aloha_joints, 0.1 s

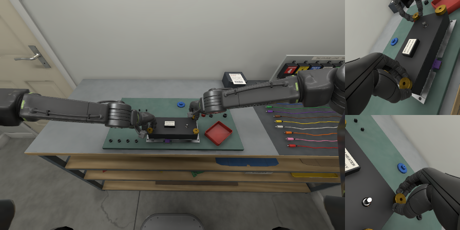R joints 106 35 -126 112 51 -48 82, 530 -100 92, -1 -1 -100, 97 26 -1, 18, tips 12 24 104, 20 54 106, 6 56 105, -8 34 50, -18 34 44. L joints 101 46 -120 126 48 -48 66, 456 98 91, -2 1 -100, -85 53 2, 18, tips 10 -24 104, 21 -54 105, 5 -56 105, -8 -33 49, -17 -33 44. Torso joints 743. Base. Head 0 49. Camera 133 0 560, 66 0 -75, 0 -100 0
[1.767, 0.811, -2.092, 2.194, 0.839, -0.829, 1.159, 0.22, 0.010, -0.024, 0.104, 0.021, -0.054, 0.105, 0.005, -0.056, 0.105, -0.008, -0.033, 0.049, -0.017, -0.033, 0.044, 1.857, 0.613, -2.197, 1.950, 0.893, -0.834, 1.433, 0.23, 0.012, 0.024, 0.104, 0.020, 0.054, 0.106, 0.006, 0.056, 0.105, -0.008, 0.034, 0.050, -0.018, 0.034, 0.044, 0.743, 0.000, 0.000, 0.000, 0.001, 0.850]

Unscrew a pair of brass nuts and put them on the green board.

[1.708, 0.686, -2.020, 2.233, 0.750, -1.265, 1.743, 0.04, 0.015, -0.040, 0.100, 0.018, -0.045, 0.103, 0.005, -0.046, 0.102, -0.009, -0.033, 0.049, -0.017, -0.034, 0.043, 1.856, 0.689, -2.210, 1.860, 1.246, -0.504, 0.649, 0.04, 0.013, 0.038, 0.100, 0.019, 0.044, 0.103, 0.005, 0.050, 0.102, -0.008, 0.034, 0.049, -0.018, 0.035, 0.043, 0.742, 0.000, 0.000, 0.001, 0.000, 0.850]
